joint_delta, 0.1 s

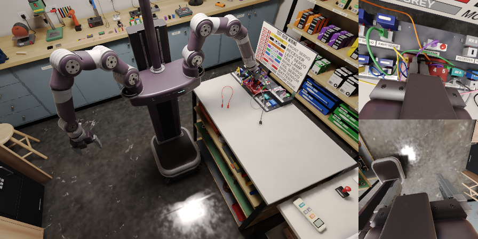R joints 60 28 27 103 0 22 -60, 237 -498 122, 0 0 -100, 0 -100 0, 94. L joints 87 17 73 62 50 -2 -47, 83 658 74, 1 48 -88, 100 0 1, 8. Torso joints 775. Base. Camera 917 -177 978, -61 17 -78, 36 93 -8

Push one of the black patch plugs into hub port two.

R500499500501500500500500 L495460599426489486511492 B500500500
